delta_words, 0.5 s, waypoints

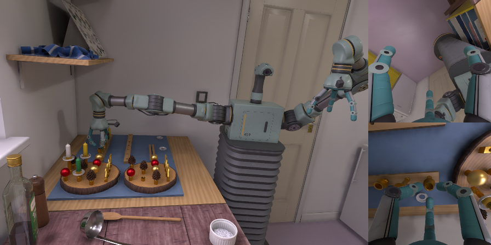R -410 464 1114, 0 100 0, -40 0 -92, 34, tips 0 -25 146, 22 12 147, -22 13 147. L 586 150 859, 0 100 0, -100 0 1, 142, tips 0 82 147, 71 -41 147, -71 -41 147. Base. Camera 568, 2 27 96, 100 -8 0

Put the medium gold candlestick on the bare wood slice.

R down 27 away 1 cw 1 close 1t500500500i500501500m499500500 L right 0 B500500500
